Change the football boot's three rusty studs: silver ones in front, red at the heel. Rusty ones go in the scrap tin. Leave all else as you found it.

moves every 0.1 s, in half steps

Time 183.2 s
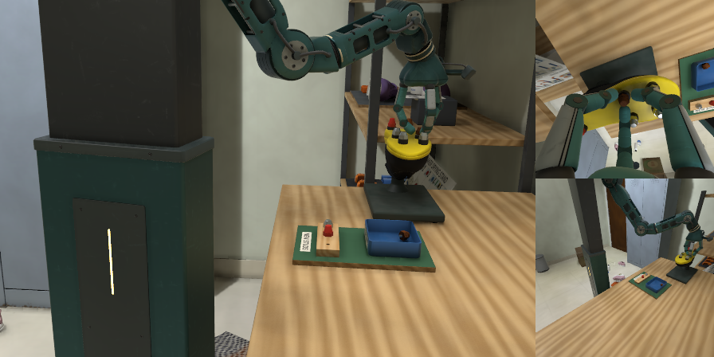C514 R584549552504600502416505445023t500480653i517510652m483510653e507510517

R500500500500506500500
hold
Rt500504500i498499500m503498500
R498502499500498500500t500506500i496498500m505497500
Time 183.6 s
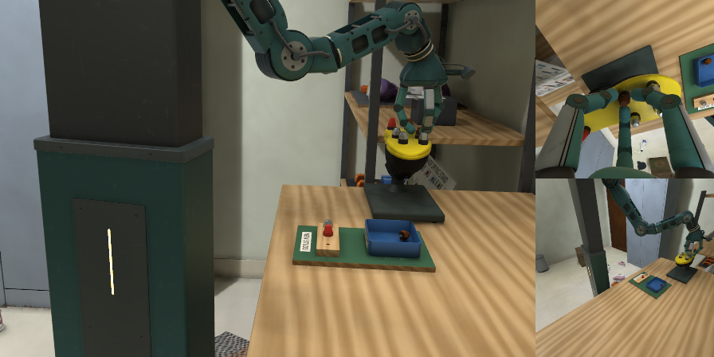C514 R584549552505600502415505448023t500480653i517510652m483510653e507510518

Rt500506500
R500502500500496500500t500506500i496497500m501500500
R500502500500488500500t500501499i496497500
R498502499497452501500i496497500
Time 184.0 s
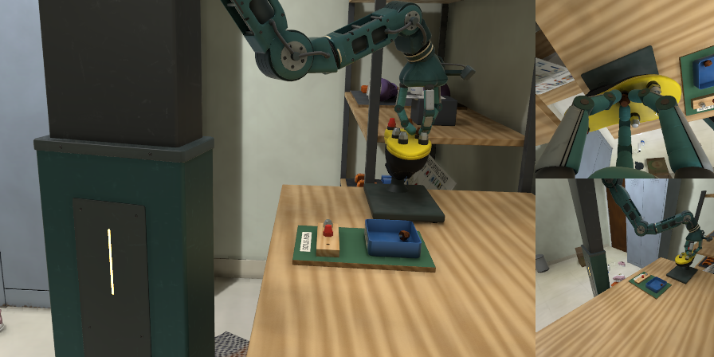C514 R584549552505600502417505444015t500485654i513508653m485509653e507510517

R498502499496412500500t500505498i497498498m505497498
R500500500495388497500t500510496i493496495m510494495
R500500500496384498500t500514494i490494493m514492493
R498500499496384498500t500515493i488493492m515491491
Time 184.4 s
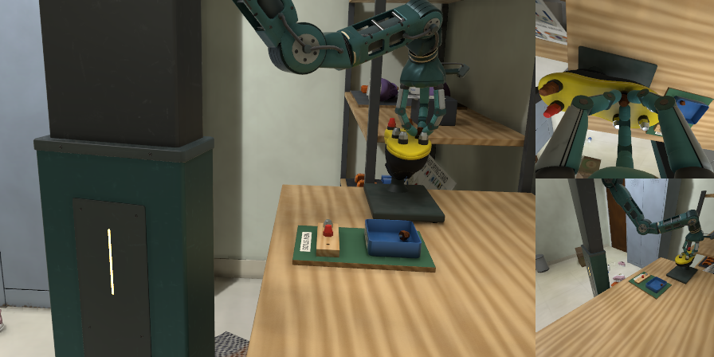C514 R584549552505600501472503404013t500485653i512507652m486508652e514506515

R499500497496384498500i488493493m514491492
R499500497495382497500t500513494m513492493
R499498497494384499500m513492493
R499498497494386499500
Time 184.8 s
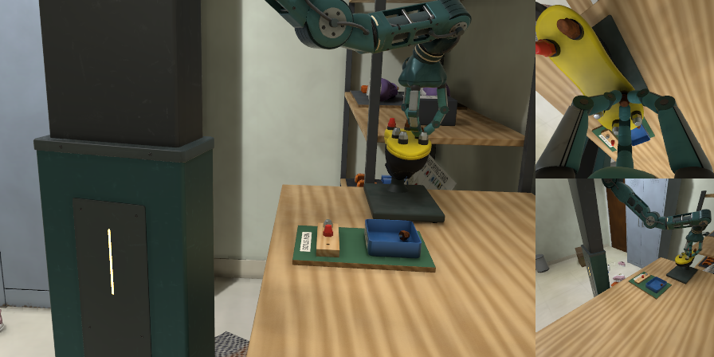C514 R584550552505600502551499414012t500486653i512507652m487507652e526493518

R499500497494394499500
R499498497496428498500
R499498497498468499500
hold
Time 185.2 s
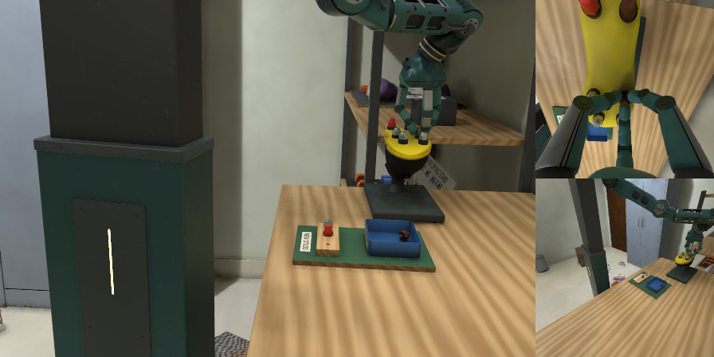C514 R583549552504600503587498451012t500486653i512507652m487507652e534480522

Ri487492492m513491493
Rt500510495i490493494m510493494
R500498496498504499500t500504498i496497498m504497498
Rt500499500i501500500m499500500
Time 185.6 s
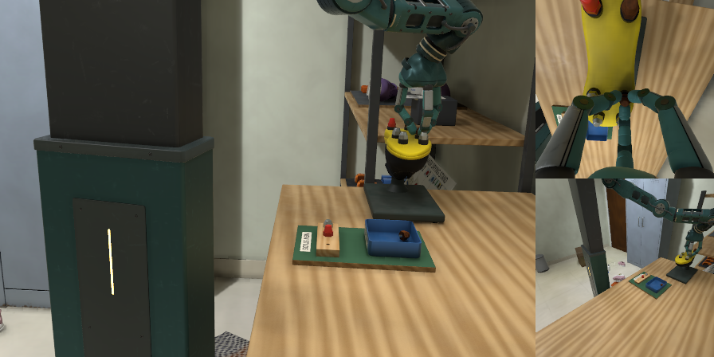C514 R583549552504600502587498451013t500486653i513507653m487507652e534480522

R500498496500504500500t500499500m499501500
R499498497500510500500t500498500i501501500m498501500
R501500498500544500500t500498500i501501500m498501500
R501500498502582501500t500495499i503502499m496502500
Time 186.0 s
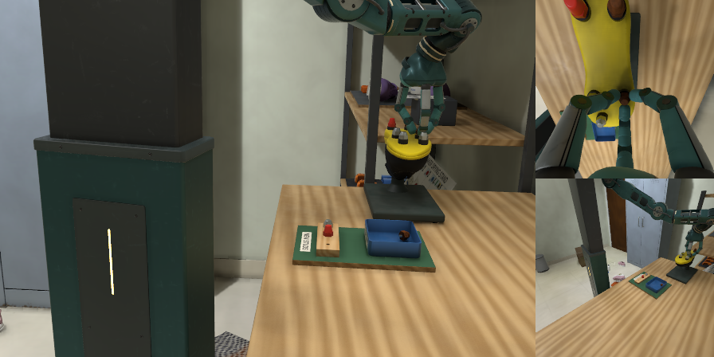C514 R583549552504600501576498435018t500483653i515509653m485509653e533483521

R501500498504606500500
R500500500506614501500i502501500m498501500
R497500501506616501500
R497500501505616503500t500501500
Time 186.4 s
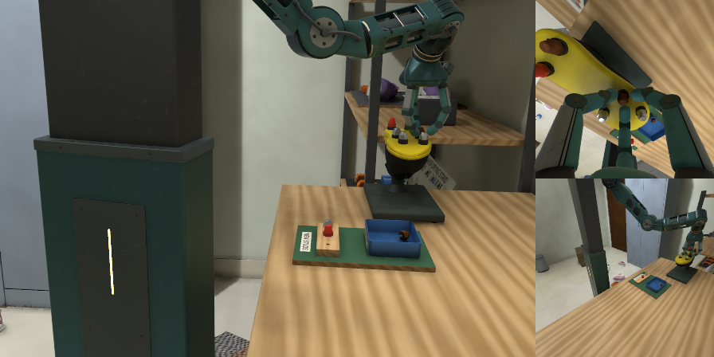C514 R584549552504600501506501400024t500479652i517510653m483510652e521500516

R497500501505616503500
R499500502506618501500
R499500502506616501500
R499500502505612503500
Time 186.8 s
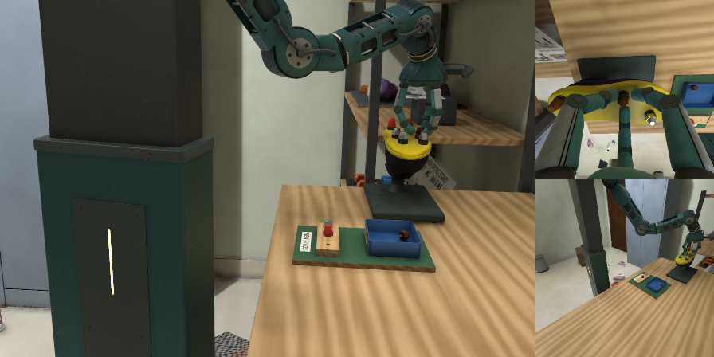C514 R584549552504600502431504428023t500480652i517510653m483510652e510509516

R499500502504580502500
R499500502501536498500
hold
R500500500500500500500
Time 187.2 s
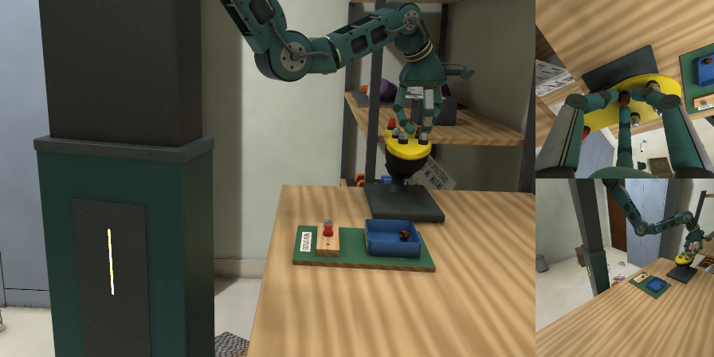C514 R583549552505600502415505448023t500480652i517510653m483510652e507510518

Rt500501500i498499500m501499500
R500500500t500505500i495497500m504497500
R499502502500498500500
R499502502500496500500t500505500i495497500m505497500
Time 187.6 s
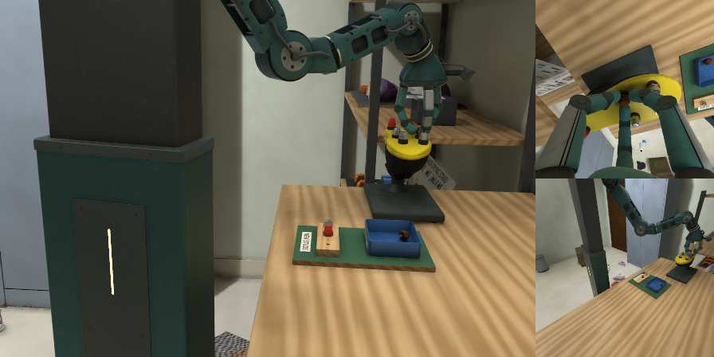C514 R584549552505600502415505447015t500484652i513508653m485508653e507510518

R500502500500492500500t500505500i495497500m501500500
R498500499497460501500t500501500i497499499m503498499
R498502499496418500500t500505497i493496495m508495495
R498502499494392499500t500509494i488493492m513492492
